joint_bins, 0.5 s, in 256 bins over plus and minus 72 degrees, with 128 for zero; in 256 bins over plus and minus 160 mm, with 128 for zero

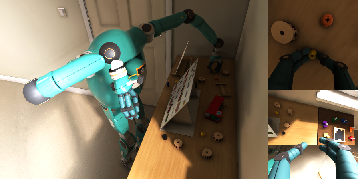R joints 91 89 -47 120 -87 96 -66, 440 -304 401, 42 -7 -90, 45 -85 27, 31, tips 0 -25 145, 12 24 146, -12 24 147. L joints 74 91 -117 69 -52 44 -150, 342 657 18, 0 2 -100, -59 -81 -2, 15, tips 0 16 145, 12 -16 146, -12 -16 147. Torso joints 476. Base. Camera 822 -629 907, -59 52 -62, 72 68 -11

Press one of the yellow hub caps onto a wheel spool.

128 128 128 128 128 128 128 63 128 128 128 128 128 128 128 128 128 149 136 127 149 97 129 160 0 128 126 127 128 129 128 128 129 127 128 128 128 128
